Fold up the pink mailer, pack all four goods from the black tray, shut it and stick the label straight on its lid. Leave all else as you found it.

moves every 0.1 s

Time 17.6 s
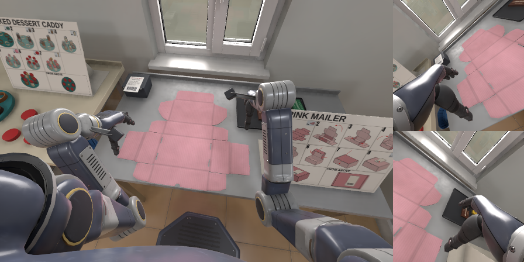C557 R548624348500600500517500598096t515488623i521606624m504606625r487607622l472604602e555626268 L440620321500600500483500402096t515512623i521394624m504394625r487393622l472396602e451633261 E510557

R500499499 L500499499
B498502497
B491509488
B483517477
B475525466
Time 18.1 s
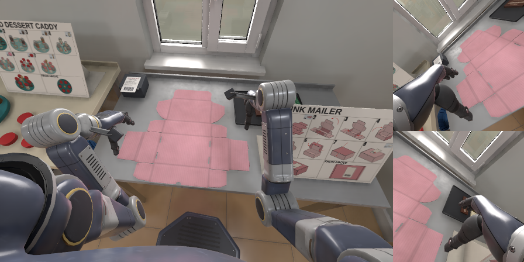C557 R547624348500600499517501598096t515488623i521606624m504606625r487607622l472604602e555626269 L439620321500600500483500402096t515512623i521394624m504394625r487393622l472396602e451633261 E510556

B468532457
B463539449
B460543443
B458545440
B457546439
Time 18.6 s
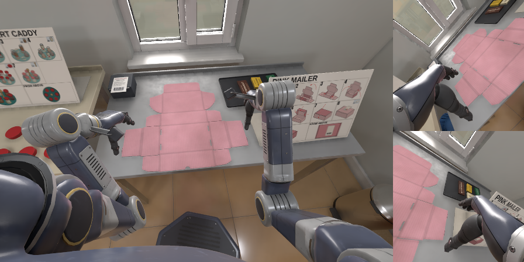C557 R548623348500600500517500598096t515488623i521606624m504606625r487607622l472604602e557626272 L440620321500600500483500402096t515512623i521394624m504394625r487393622l472396602e453633263 E510557

B458545441
B461542444
B465537450
B470531458
L502500500 B476524467
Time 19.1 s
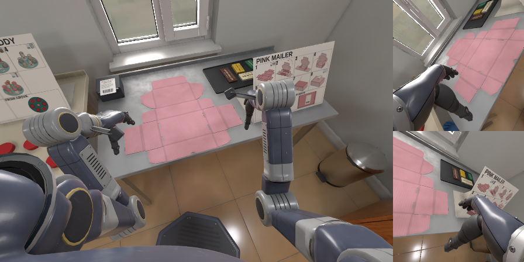C557 R548623349500600500517500598096t515488623i521606624m504606625r487607622l472604602e557626271 L440620322500600500483500402096t515512623i521394624m504394625r487393622l472396602e453633263 E510557

B484516478
B493507490
hold
hold
hold
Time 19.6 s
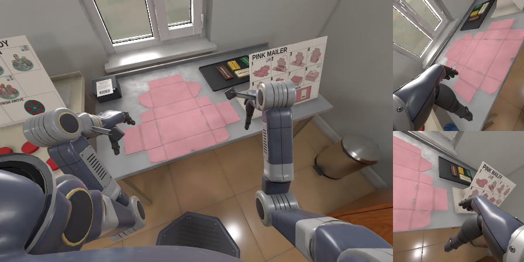C557 R548624348500600500517501598096t515488623i521606624m504606625r487607622l472604602e555626268 L440620321500600500482500402096t515512623i521394624m504394625r487393622l472396602e451633261 E510557

hold
hold
hold
hold
hold
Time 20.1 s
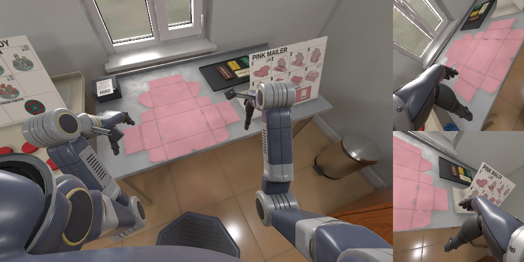C557 R548623348500600500517500598096t515488623i521606624m504606625r487607622l472604602e555626268 L440620321500600500483500402096t515512623i521394624m504394625r487393622l472396602e451633261 E510557

R501500499
R500499499
Lt509495502i500496498m500499500
Lt540471500i501488494m500489498r500496499l500499499
Lt558440485i504472483m500473493r498485494l497496497
Lt547417465i505465474m500466486r497477489l493488491
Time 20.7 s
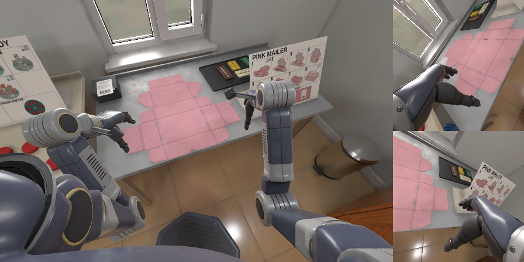C557 R548623348500600500517500598096t515488623i521606624m504606625r487607622l472604602e555626268 L440620321500600500483500402088t555485623i522384619m504381623r487387620l472396603e451633261 E510557

Lt505414453i505472476m500472485r496474484l490482485
Lt481441465i502487487m500485489l491485485
Lt483474484i501495494m501491492l494490489
Lt489493498i501500500m501499498l498497496
Lt495504507i502504504m500534518r500514510l499500500
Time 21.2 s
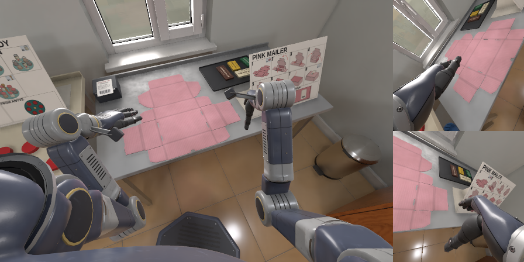C557 R548623348500600500517500598096t515488623i521606624m504606625r487607622l472604602e555626268 L440620321500600500483500402029t561400576i526360602m505351606r483362604l460377586e451633261 E510557

Lt490511514i503515513m500589509r503561516l504532518
Lt483518515i502524516m501602465r506596485l513573507
Lt479517511i501517511m501567439r506579445l517579471
Lt483511504i500512506m501520452l509550452
Lt492503499i500507503r501505471l506513465
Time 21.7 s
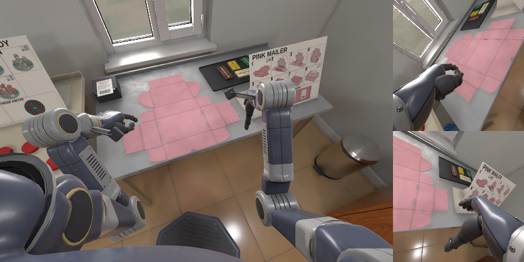C557 R548623348500600500517500598096t515488623i521606624m504606625r487607622l472604602e555626268 L440620321500600500483500402000t535419594i529384619m505461569r490464569l476464569e451633261 E510557

Lt497503500i500506502m500499495l503499486
Lt500502501r500499495l501498495
Rt509505502i500504498m500501500
Rt540530500i501512494m500511498r500505499l500501499
Rt558560485i504528483m500526493r498515494l497504497
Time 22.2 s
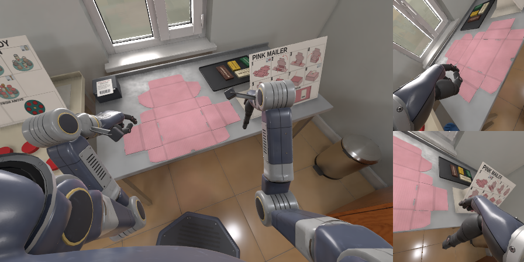C557 R548623348500600500517500598096t530496625i521608623m504610625r487608621l472604602e555626268 L440620321500600500483500402000t533421594i529390621m505460564r490462559l478462555e451633261 E510557

Rt547583464i505535474m500534486r497523488l493512491 Lt499501500
Rt505586453i505528476m501528485r496526484l490518485
Rt482559465i502513487m501516488r497517488l491515485
Rt483526484i501505494m500509492r498513488l494510489
Rt489507498i501500500m500501499r499507493l498503496
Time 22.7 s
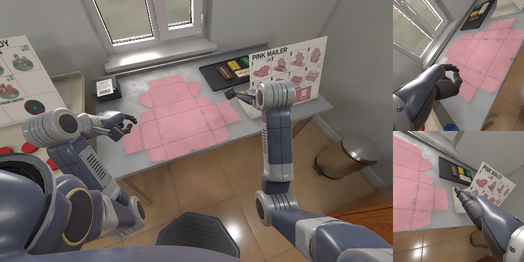C557 R548623348500600500517500598029t562601575i526640601m505648607r483639603l461621588e555626268 L440620321500600500483500402000t532422594i529390621m505460564r490462559l478462555e451633261 E510557

Rt496495508i502496504m500472516r500489508l499500500
Rt490488514i503485513m500415511r504435520l504468518
Rt483482516i502476516m501397468r507400489l513427507
Rt476483511i501483511m501429441r506417446l517421471
Rt484489505i500489506r504462444l509450452
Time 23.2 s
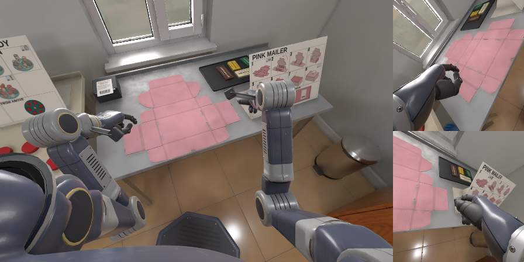C557 R548623348500600500517500598000t541584593i529617618m505541585r489542591l472549592e555626268 L440620321500600500483500402000t532422594i529390621m505460564r490462559l478462555e451633261 E510557

Rt491495501i500493503l506487465
Rt498497501m500500494l503501486
R500500499r500501496l501502495 L500500499
R497506511503497500500t500499500i500499500 L492506509501504500500
R493515527507494500500t500499500 L482514522502509499500
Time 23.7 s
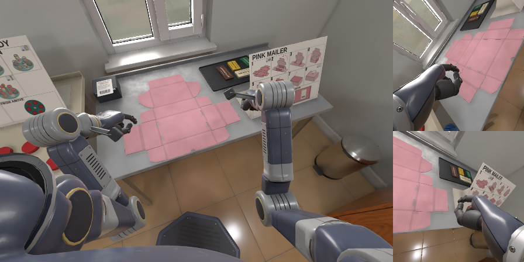C557 R547625351500600502515498599000t533578595i529610621m505540564r490538560l478537555e555626268 L438622323500600500480500402000t532422594i529390621m505460564r490462559l478462555e451633262 E510557

R490521536510492500500r500500499 L476519530502511499500
R489522538511491500500 L474520532503512499500
R489521538511491500500 L474519531503512499500
R490520537511492500500 L475519530503511500500
R490521537511492500500 L475519530503512500500
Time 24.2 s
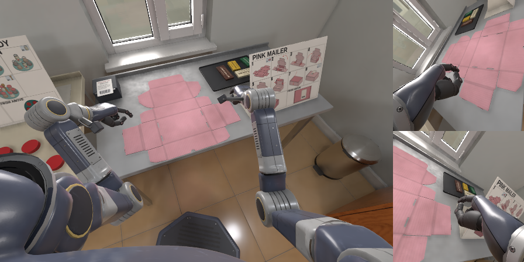C557 R541636372498598519500481598000t533578595i529610621m505540564r490538559l478538555e556626268 L424633340503600504459505409000t532422594i529390621m505460564r490462559l478462555e446631272 E510557

R490522538512491500500 L475520531503512499500
R491525536511492500500 L477523529503510499500
R492529531510494500500 L480528526503509500500
R494535524508496500500 L486533521502506501500
R496540516505498500500 L493538514
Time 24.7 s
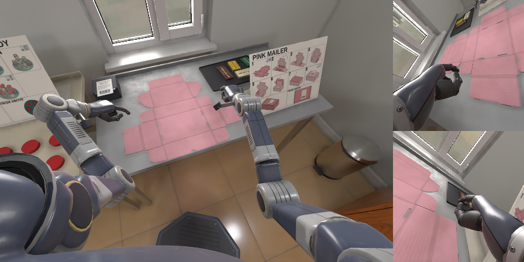C557 R536652391495594535487465593000t533578595i529610621m505540564r490538559l478538555e556623273 L413648356505600507443509418000t532422594i529390621m505460564r490462559l478462555e440627281 E510557

R498529508 L498529507
R499512502 L500511501
R500501499
L501499498
hold
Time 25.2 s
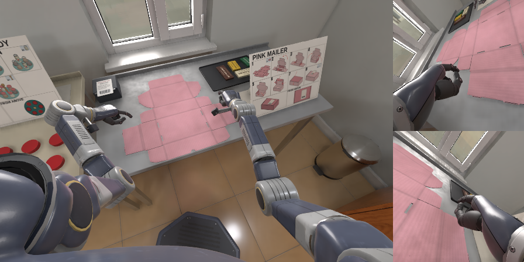C557 R535660394495593537487463592000t533578595i529610621m505540564r490538559l478538555e556622274 L412656358505600507443509418000t532422594i529390621m505460564r490462559l478462555e440627281 E510557

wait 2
L501498499
hold
L501498499
hold
R501499499
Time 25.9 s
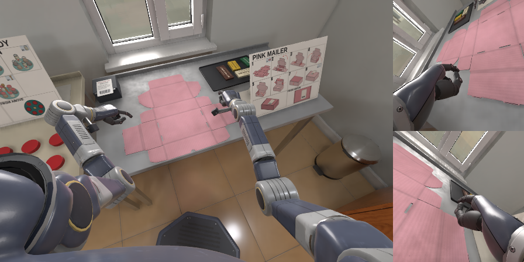C557 R535660394495593537487463592000t533578595i529610621m505540564r490538559l478538555e556622274 L412655358505600507443509418000t532422594i529390621m505460564r490462559l478462555e440627281 E510557

R501501499 L501502499
R499509499 L499510499
R497517499 L498517499
R497520500501500500500 L497519499
R498519500 L498519499
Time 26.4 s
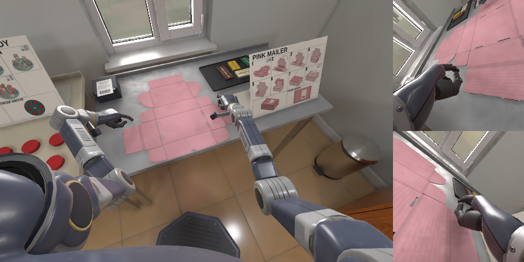C557 R534668394495593537487462592000t533578595i529610621m505540564r490538559l478538555e555622274 L411663358505600507443509418000t532422594i529390621m505460564r490462559l478462555e440628280 E510557

R499519498 L499519498
R501517495 L501517495
R503509492499500500500 L504509491
R505501489497500500500 L505501489
R506500487497500500500 L506501488
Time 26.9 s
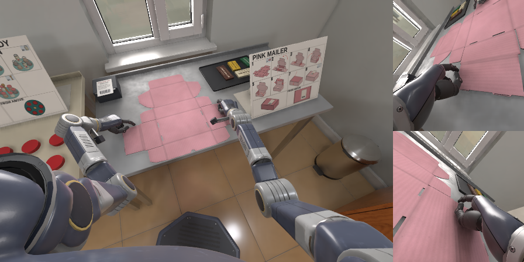C557 R535673391495593536487464592000t533579594i529611621m505540564r490538559l478538555e555623273 L412669355505600508443509418000t532422594i528388620m505460564r490462559l478462555e442629276 E510557

R507500487497500500500 L507500488
R509499485497500500500i499498501 L509500485i501503502
R512498481496500499500i499497501 L512500481
R514497479495500499500i499496502 L515500478i501504502
R515497478495500499500 L516501476i501503501
